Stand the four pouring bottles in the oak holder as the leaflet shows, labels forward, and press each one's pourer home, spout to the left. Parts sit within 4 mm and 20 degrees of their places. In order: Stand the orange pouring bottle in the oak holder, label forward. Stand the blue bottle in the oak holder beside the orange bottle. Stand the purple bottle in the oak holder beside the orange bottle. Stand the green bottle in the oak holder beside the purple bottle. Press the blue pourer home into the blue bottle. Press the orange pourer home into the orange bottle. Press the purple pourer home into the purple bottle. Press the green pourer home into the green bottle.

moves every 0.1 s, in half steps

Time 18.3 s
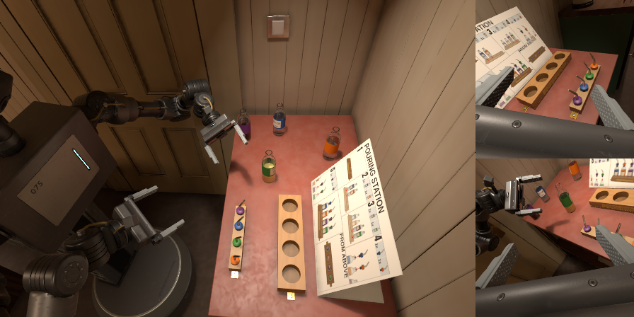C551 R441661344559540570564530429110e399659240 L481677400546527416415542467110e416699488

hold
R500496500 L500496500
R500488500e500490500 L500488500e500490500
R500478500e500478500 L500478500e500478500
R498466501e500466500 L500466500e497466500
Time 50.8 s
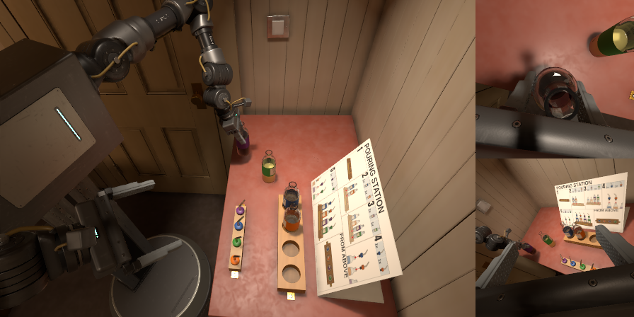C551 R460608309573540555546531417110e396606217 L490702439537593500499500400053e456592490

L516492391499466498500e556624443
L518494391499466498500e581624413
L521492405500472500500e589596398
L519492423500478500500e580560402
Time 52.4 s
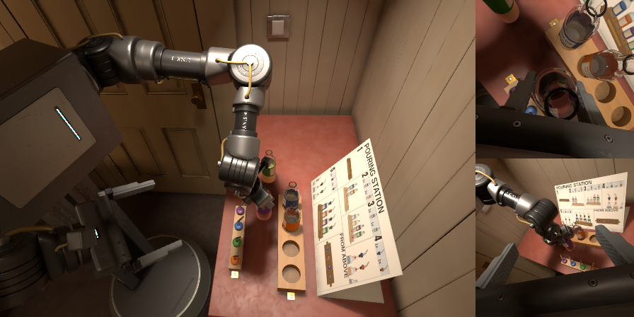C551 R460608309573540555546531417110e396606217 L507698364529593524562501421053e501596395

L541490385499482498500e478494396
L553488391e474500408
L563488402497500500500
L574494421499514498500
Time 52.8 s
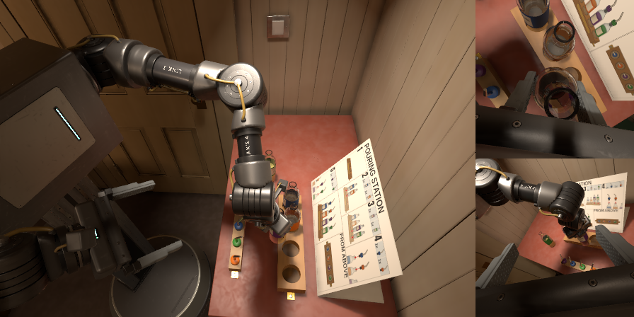C551 R460608309573540555546531417110e396606217 L518696343528593525566500425053e496595376

L576506444499524498500
L554518469500520500500
L525526490500510500500
L506520501
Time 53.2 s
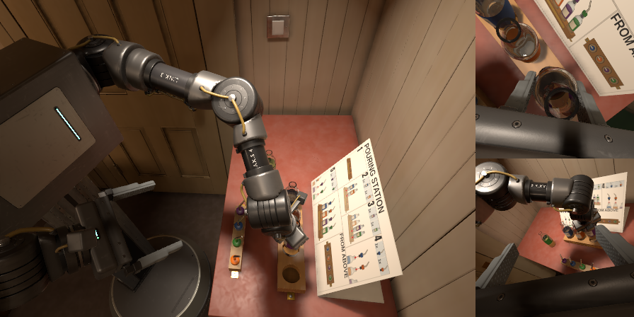C551 R460608309573540555546531417110e396606217 L527700337530593522557500418053e493599369

L501508504
hold
hold
hold
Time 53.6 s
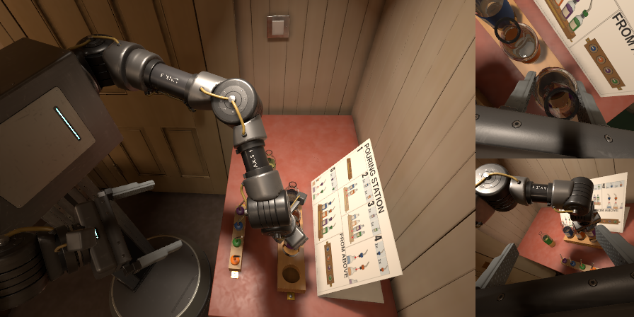C551 R460608309573540555546531417110e396606217 L527700337531593521557500418053e493600369

L498512501
L498524501
L498536501
L497540500e493540500
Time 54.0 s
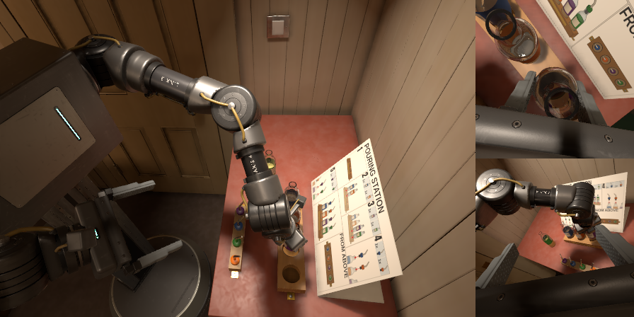C551 R460608309573540555546531417110e396606217 L527706338531593522557500418053e492603368

L497538500e493544505
L498530501
L500516500
hold
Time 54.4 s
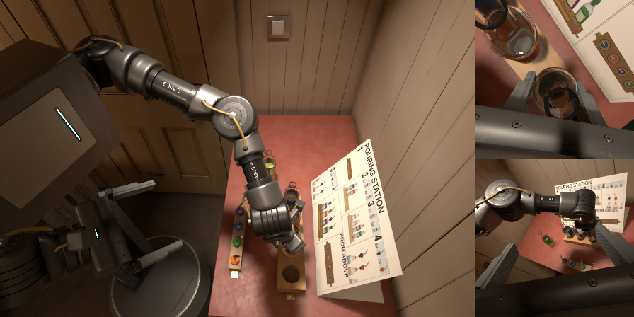C551 R460608309573540555546531417110e396606217 L527711338531593522557500418053e491610369

hold
hold
hold
L500500500500500500500
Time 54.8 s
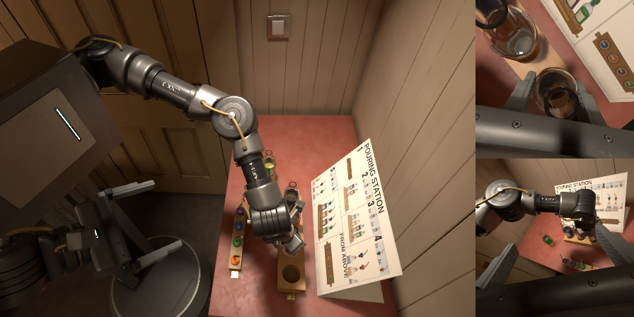C551 R460608309573540555546531417110e396606217 L527711338531593522557500418053e491610368

hold
hold
hold
L500498500
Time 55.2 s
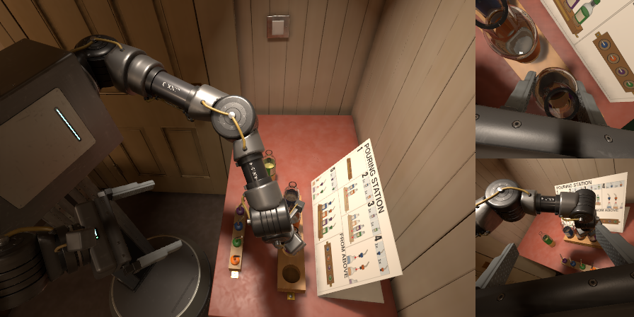C551 R460608309573540555546531417110e396606217 L527711338531593522557500418053e491610368

hold
hold
hold
L500500500500500500515
hold
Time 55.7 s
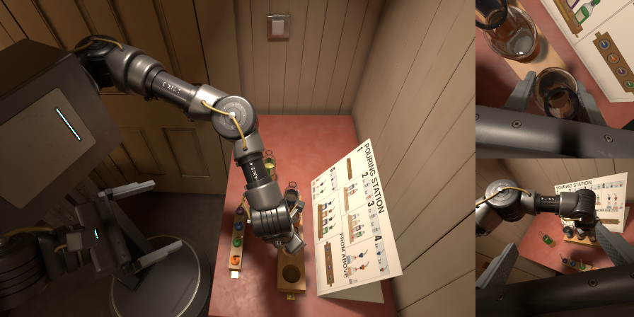C551 R460608309573540555546531417110e396606217 L527711338531593522557500418053e491610368

hold
hold
hold
hold
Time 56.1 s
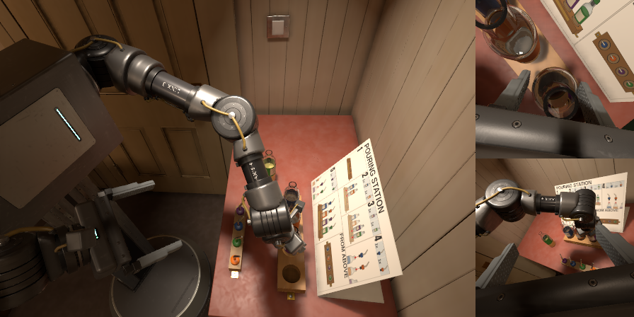C551 R460608309573540555546531417110e396606217 L527711338531593522557500418068e491610368

hold
hold
L495488496
L490472493
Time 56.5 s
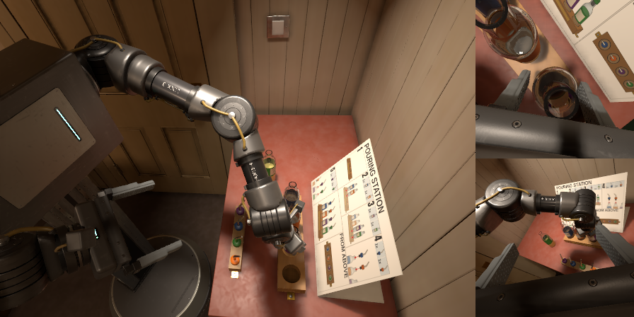C551 R460608309573540555546531417110e396606217 L527710337531593522557500418068e491609368

L481446487
L475428489498500501503
L477414506494492502500
L483410534490484503506e533426560
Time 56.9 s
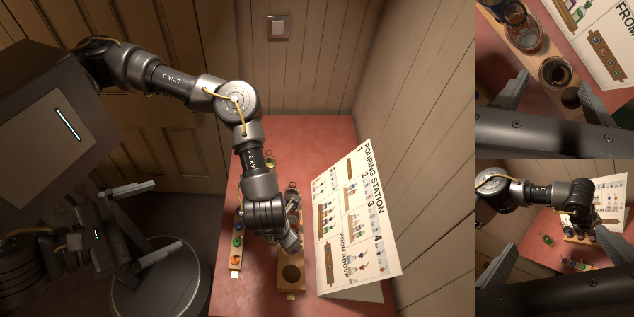C551 R460608309573540555546531417110e396606217 L523700335531593521557499418071e494600372

L490418566487476502500e537416584
Re500498500 L493430591486472505504e532420600
L490450610490468507500e526442609
L486466618496468508503e518458605
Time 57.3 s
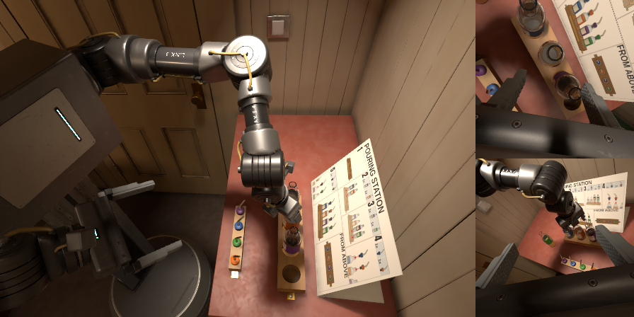C551 R460608309573540555546531417110e396606217 L521683351525595517571494430078e500586390

L482482623503470508500e512474600
L480490624506470508500e507486593
L479500623507468507500e503492586
L479510623508466504504e499488574
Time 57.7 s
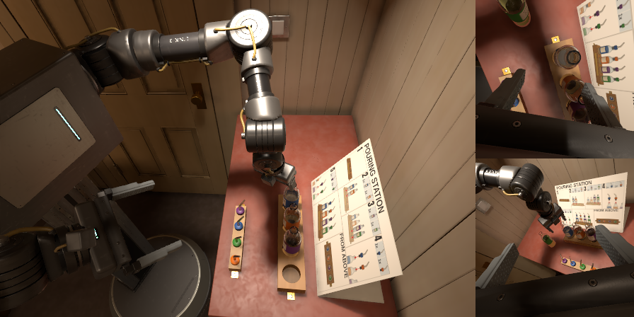C551 R460608309573540555546531417110e396606217 L517681375517596524584498446081e502582409

L479524623508464501500e496496564
L480532617509462499500
L481538604510464497500
L483536590509468496500
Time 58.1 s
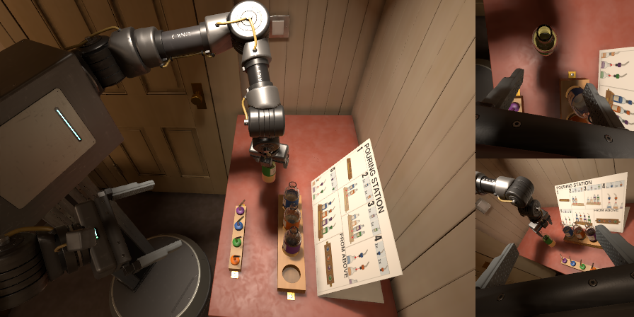C551 R460608309573540555546531417110e396606217 L514687398510594532595500469085e501583421

L487528565508476497500
L491518543503484498500
L495508521502492499500
hold
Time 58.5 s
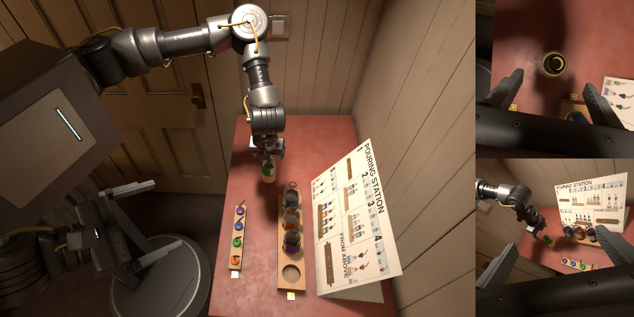C551 R460608309573540555546531417110e396606217 L512691408507593536598500481085e500587427

hold
hold
L502512503
L504528509
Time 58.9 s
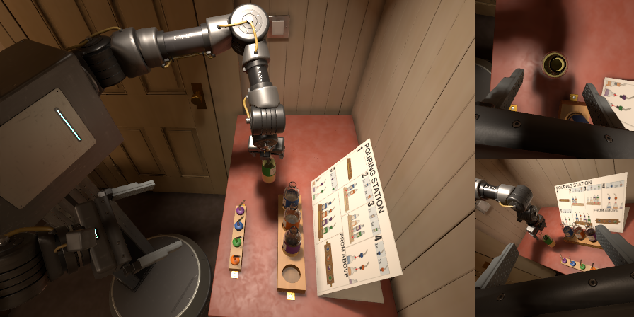C551 R460608309573540555546531417110e396606217 L512691408507593537598500481085e500587427

L504554519
L505572524500500500490
L507578527e496558508
L506574525500502500487e492562513
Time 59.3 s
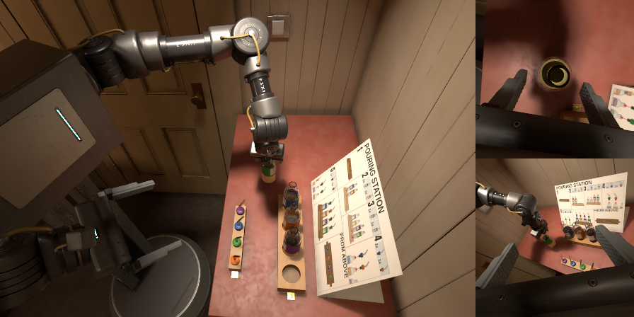C551 R460608309573540555546531417110e396606217 L513704412507593537598500481075e500596427

L505558521e492550516
L502540516e492538516
L500518507e494524512
L500506503
